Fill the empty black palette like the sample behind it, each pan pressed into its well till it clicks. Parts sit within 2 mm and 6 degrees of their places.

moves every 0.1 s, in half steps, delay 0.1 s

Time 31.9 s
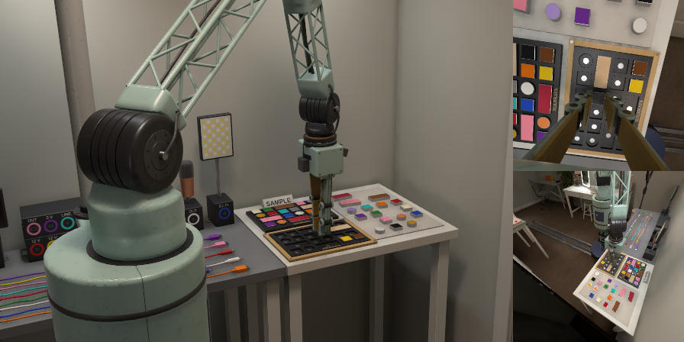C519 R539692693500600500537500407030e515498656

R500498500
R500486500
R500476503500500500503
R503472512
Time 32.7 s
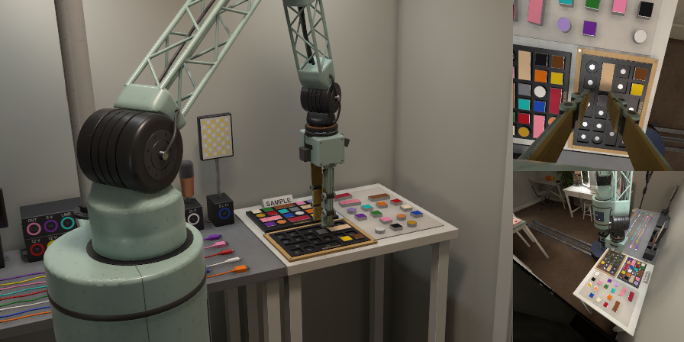C519 R540686699500600500537500407040e513495656

R531500599
R533500603
R532502605
R532502605504498498500
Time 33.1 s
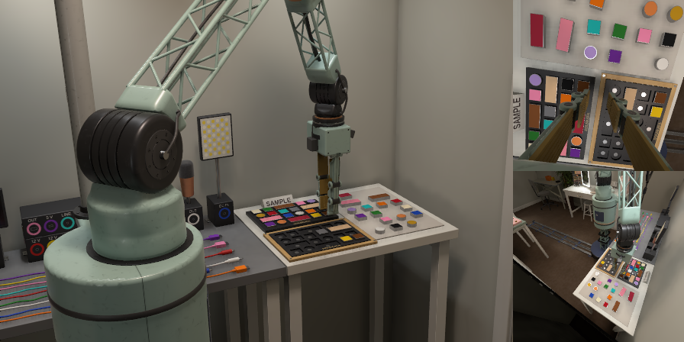C519 R547686720499600498538499407040e513505662

R533502606
R533502606
R531502602
R527504591505498497500
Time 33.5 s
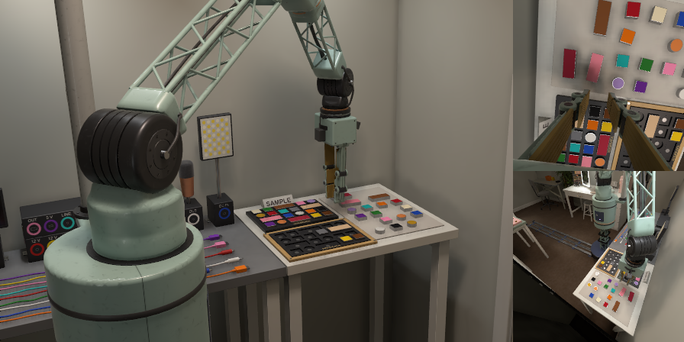C519 R554686742499600498538498408040e514518670

R526506577
R518508558
R513510541
R507510526
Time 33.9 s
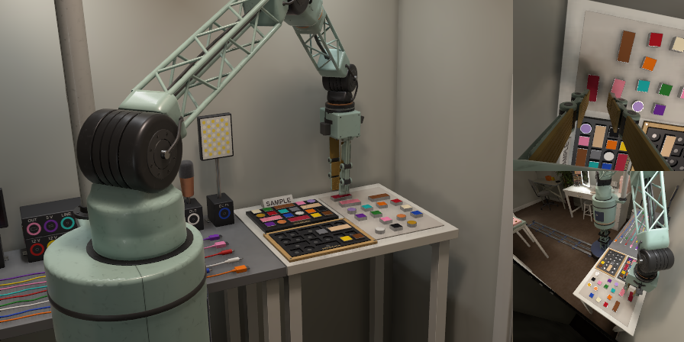C519 R559686759499600498539498408040e515532676

R506508515
R502504507
R502502501
hold
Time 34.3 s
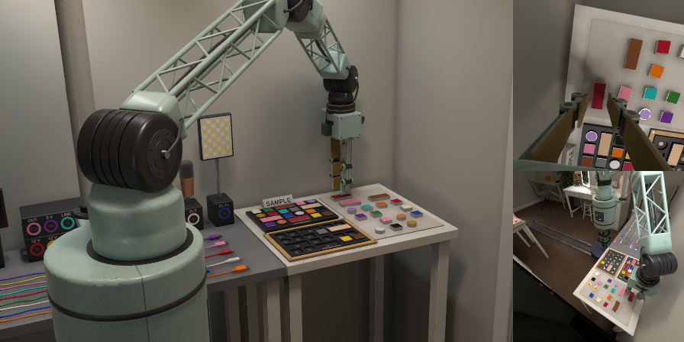C519 R560688763500600499539499408040e515535678

hold
R500514500
R498528499
R500526500
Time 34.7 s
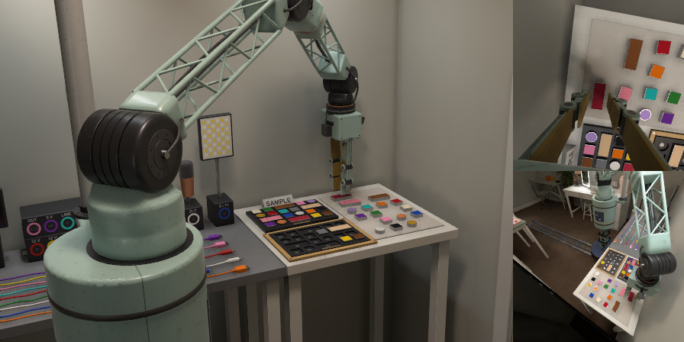C519 R560689762500600500539500408040e515535678

R500512500
hold
R500502500500498500478
R500500500
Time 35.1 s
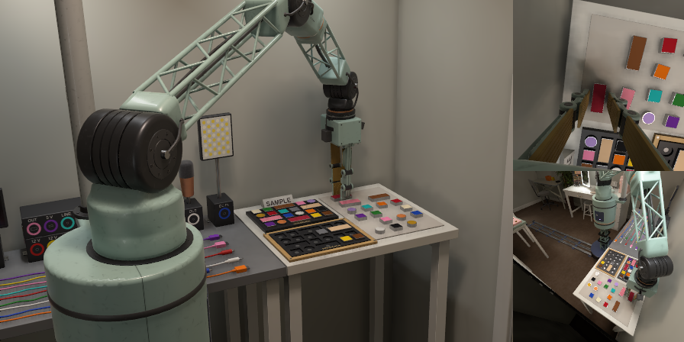C519 R560693762500600500539500408040e515538678

R500500500500500500500
hold
hold
hold
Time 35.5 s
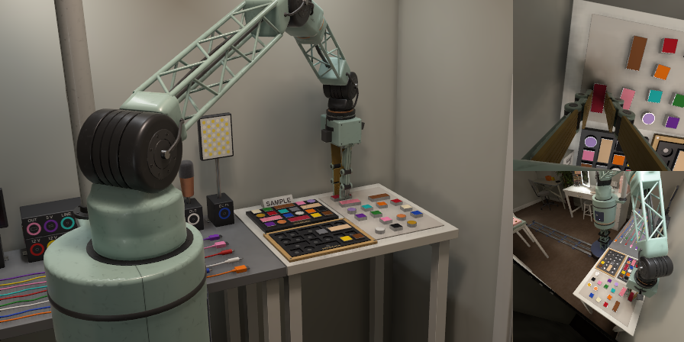C519 R560693762500600500540500408027e515538679

R500498500
R500486500
R500474497
R497470488
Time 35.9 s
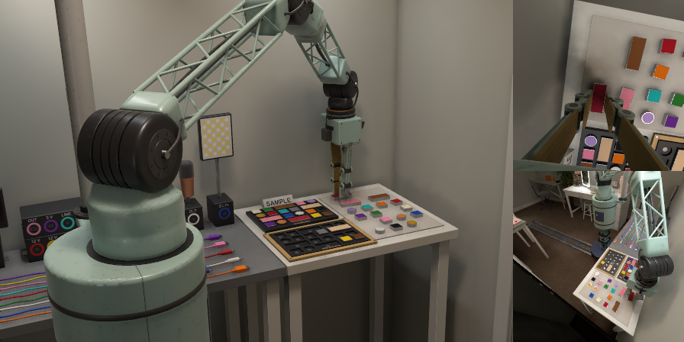C519 R560691762500600500540500408027e515537678

R493478474
R489484453499502502500
R486488435
R484494418
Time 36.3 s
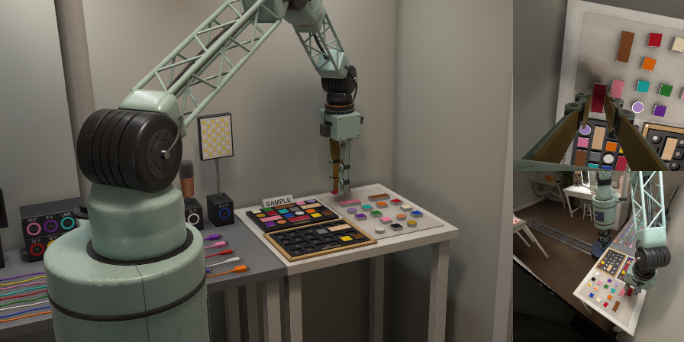C519 R558686755501600501539501408027e515528675

R481498405
R480498400
R480498400
R478500400
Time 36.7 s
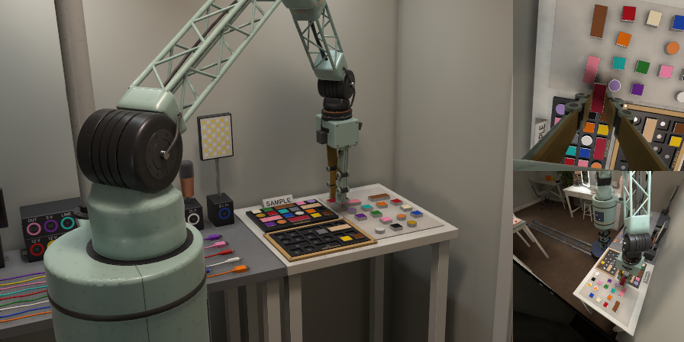C519 R554686735501600502539502408027e515514667

R478500400496502502500
R480500400
R480500400
R479502401
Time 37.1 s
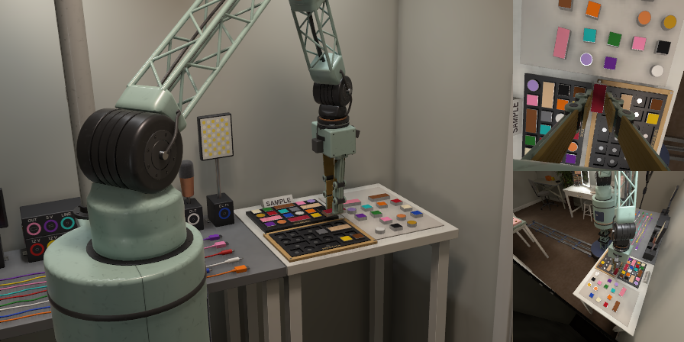C519 R550686713501600502538502408027e515502659

R479500401
R479500401
R481500403496502502500
R482502414
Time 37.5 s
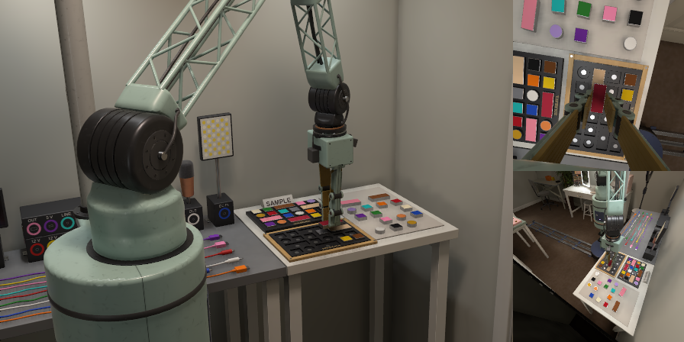C519 R545686691501600502538502407027e517494652

R486502428
R488504447
R492506463
R495508478
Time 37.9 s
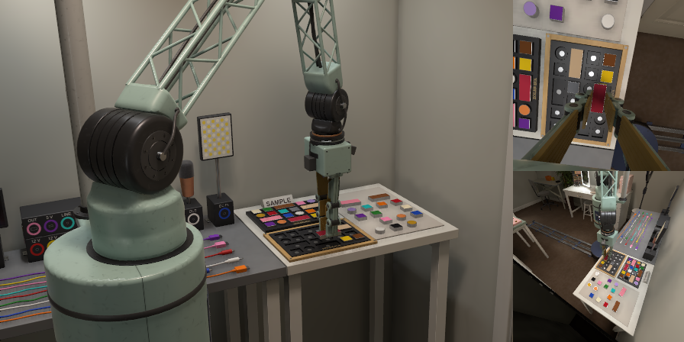C519 R542686677500600502537501407027e519490646

R497508488497502500500
R499504494
hold
hold
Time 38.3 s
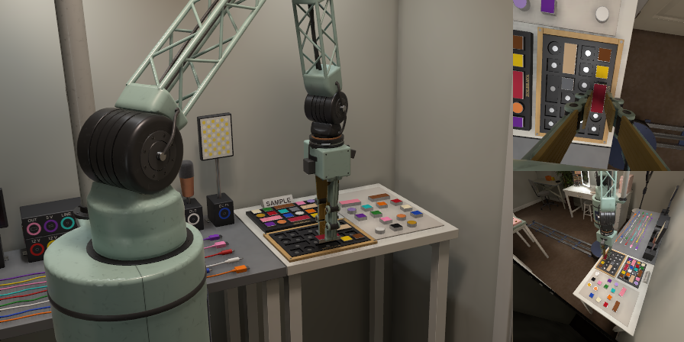C519 R541688675500600500537500407027e520490646

hold
R500512500
R500524500
R500526500
R500518500
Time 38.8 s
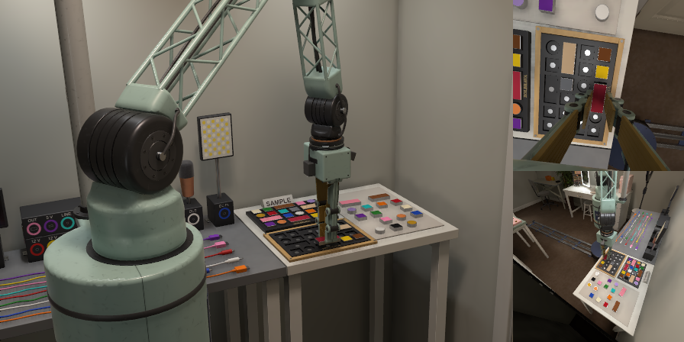C519 R541690675500600500536500407027e521492648

R500520500
R500526500
R500526500
hold
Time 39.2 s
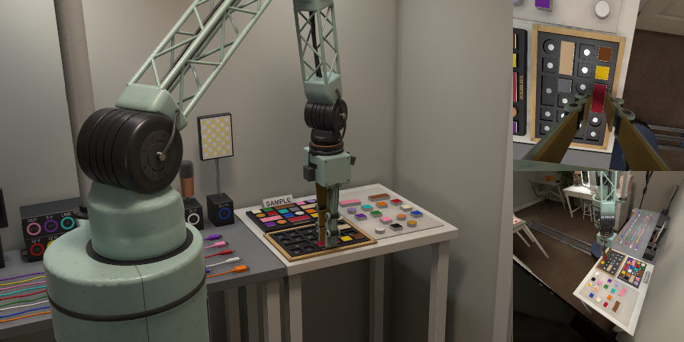C519 R541692675500600500536500407027e522494649

R500526500500498500500
hold
R500524500
R500514500
R500504500500498500510
R500500500500498500507
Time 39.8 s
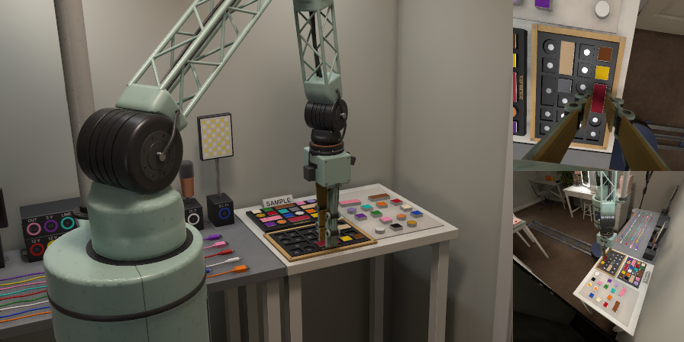C519 R541692675500600500536500407027e522494649

hold
hold
R500498500
R500488500
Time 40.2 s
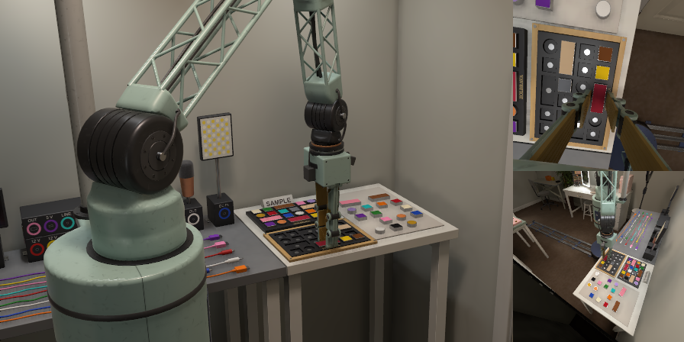C519 R541693675500600500537500407034e522494649

R502476501500500500506
R507472511
R516476525
R525484546
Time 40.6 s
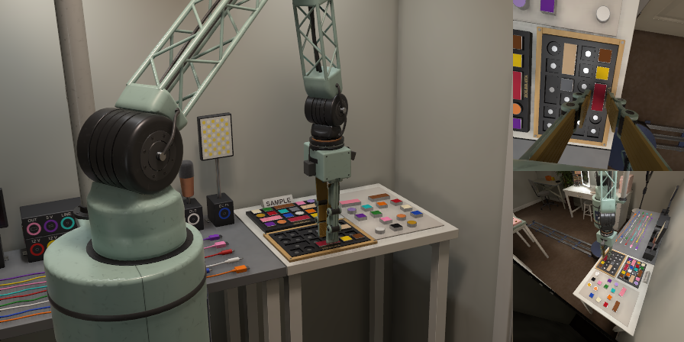C519 R542688675500600500537500407040e521491647

R534490563
R544498579500498500500
R551500590
R553500594
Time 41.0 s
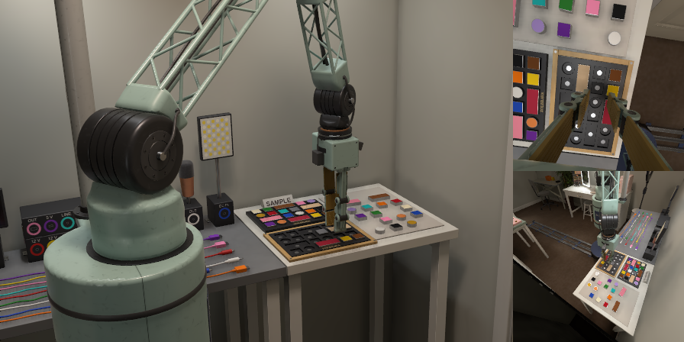C519 R549686688500600499538500407040e521494649

R552502595
R553502597
R552502595504498498500
R552500595
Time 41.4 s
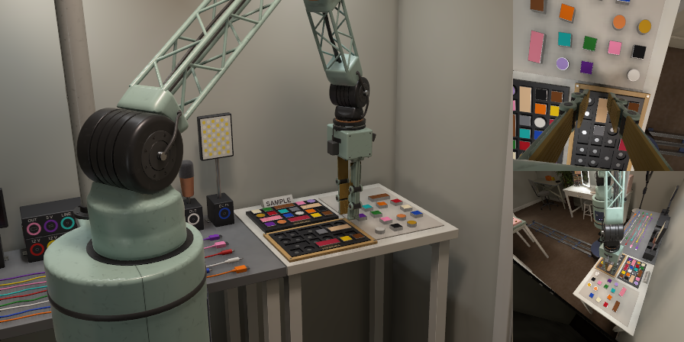C519 R561686709499600498538499407040e523504656

R553502594
R546504583
R539506570504498498500
R530506552
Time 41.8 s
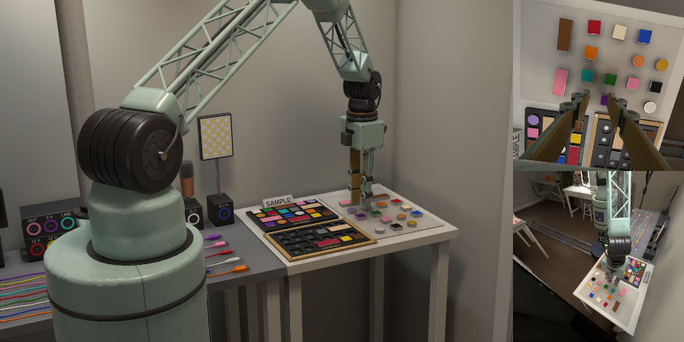C519 R571686728499600498539499408040e526516662

R522510536
R512510523
R507508513
R503504505
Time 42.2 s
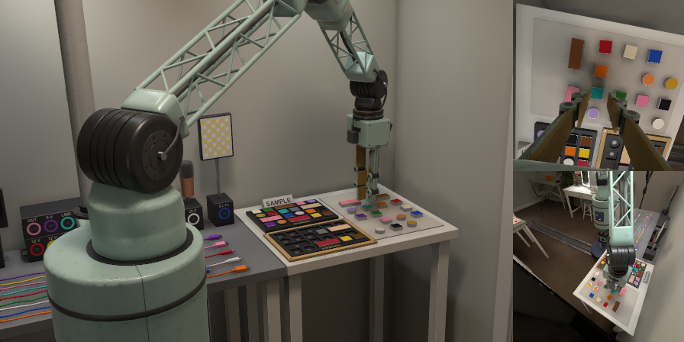C519 R576687737499600499540499408040e528524665

hold
R500500500501500498500
R500500500
R500502500
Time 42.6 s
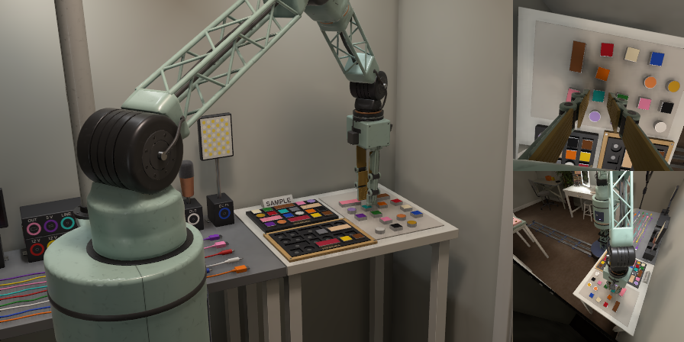C519 R577688737500600500540500408040e527524665

R500516500
R500528500
R500524500
R500512500
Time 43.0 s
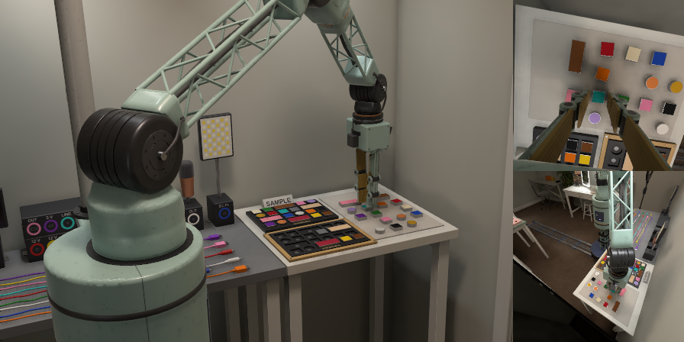C519 R577691737500600500540500408040e528526666

hold
R500502500
hold
R500500500500500500478
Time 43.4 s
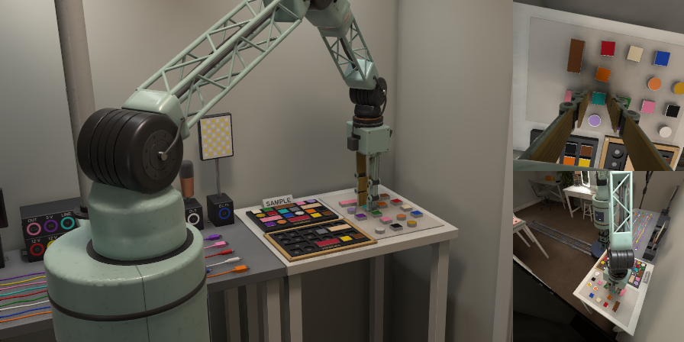C519 R577693737500600500540500408040e528527666

R500500500
hold
hold
hold
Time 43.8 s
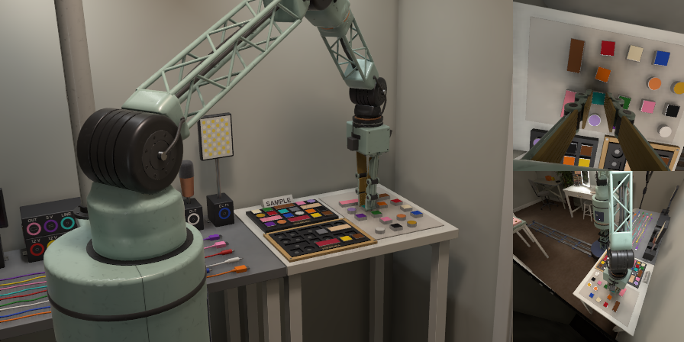C519 R577692737500600500540500408027e528527666

hold
R500494500
R500482500
R494472495
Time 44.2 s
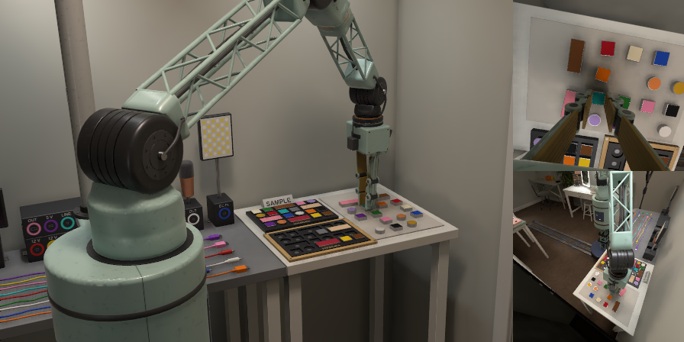C519 R577692737500600500540500408027e528527666

R487472487
R474480474
R461486459
R448492446499502502500
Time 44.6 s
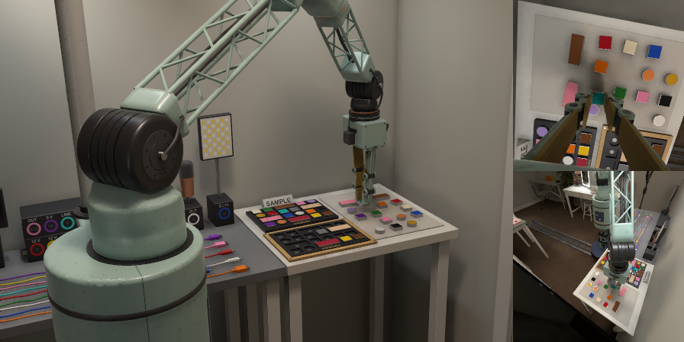C519 R573687733500600500540500408027e526520664

R438494437
R430500431
R429500428496500502500
R429500428496502502500
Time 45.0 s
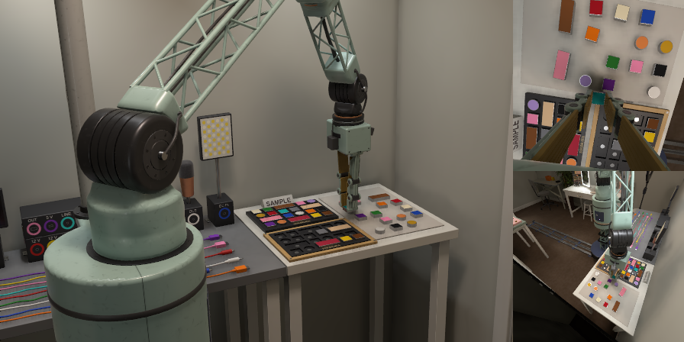C519 R559686720501600502539501408027e521508660

R429500428
R429500428
R431500429
R436500436
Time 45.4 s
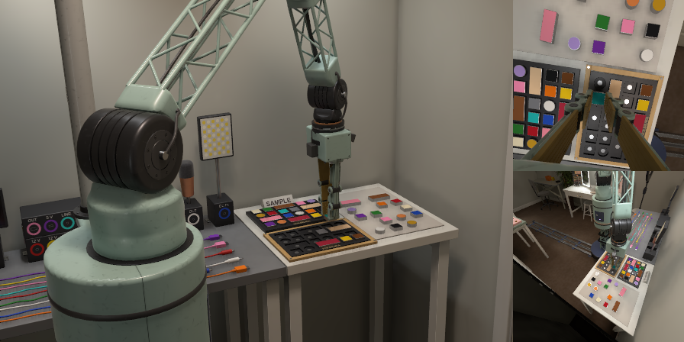C519 R544686704501600502538501407027e515498657

R444502445497502503500
R457504455
R468506467
R479506478
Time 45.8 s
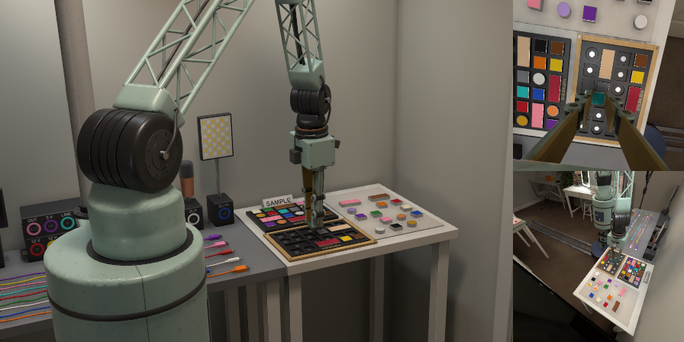C519 R533686693501600501537501407027e510492655

R489508488
R493506492
hold
hold
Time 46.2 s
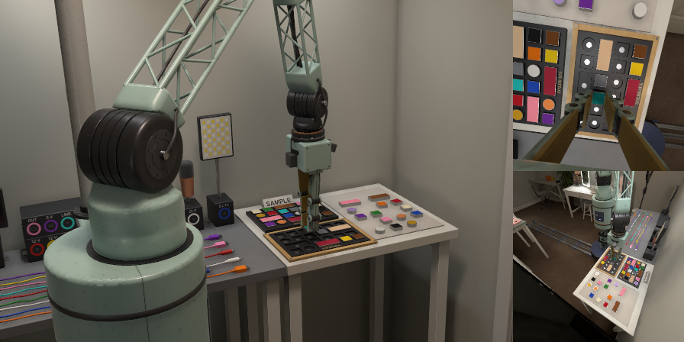C519 R530688690500600500537500407027e510492655

hold
hold
R500512500
R500522500
R502524501
